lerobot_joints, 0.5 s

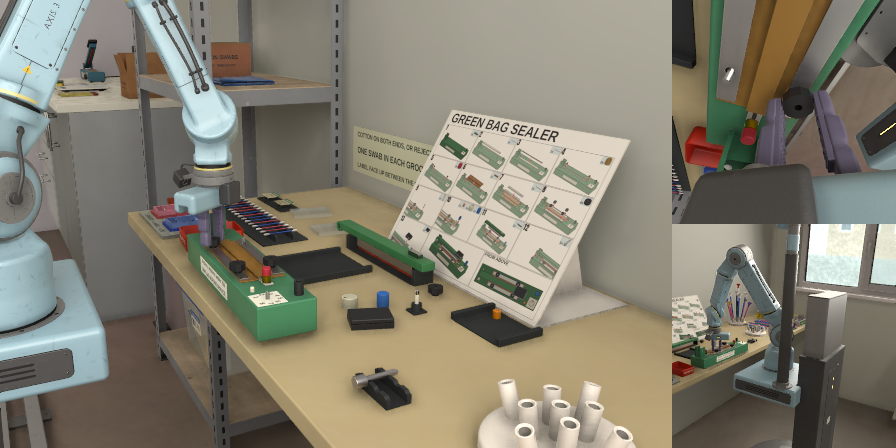R joints -35 26 -26 135 22 27 35, 400 86 82, 0 0 -100, -84 -54 0, 23. Torso joints 457. Base. Camera 79 -977 417, 44 85 -28, 89 -46 0
{"j1.pos": -35.4, "j2.pos": 26.1, "j3.pos": -25.7, "j4.pos": 135.4, "j5.pos": 22.1, "j6.pos": 27.0, "j7.pos": 35.2, "grip.pos": 31, "t1.pos": 457.1, "forward.pos": 0.0, "left.pos": 0.0, "turn_left.pos": 0.0}

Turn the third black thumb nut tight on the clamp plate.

{"j1.pos": -49.0, "j2.pos": 31.5, "j3.pos": -45.8, "j4.pos": 135.8, "j5.pos": 39.7, "j6.pos": 34.7, "j7.pos": 77.6, "grip.pos": 0, "t1.pos": 457.1, "forward.pos": 0.0, "left.pos": 0.0, "turn_left.pos": 0.0}
